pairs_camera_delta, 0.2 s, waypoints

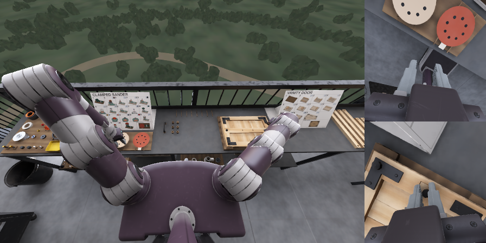R 676 54 930, 28 31 91, 63 66 -42, 15. L -367 128 723, 0 54 84, 93 -31 19, 34. Base. Camera 871, 0 -53 -85

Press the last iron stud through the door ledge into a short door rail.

R: position x=-1 y=-3 z=-3 rotation rx=-0.2 ry=-0.2 rz=+0.1 grip=-15 | L: position x=+1 y=-1 z=+0 | base forward=+0 left=+0 turn_left=+0.0
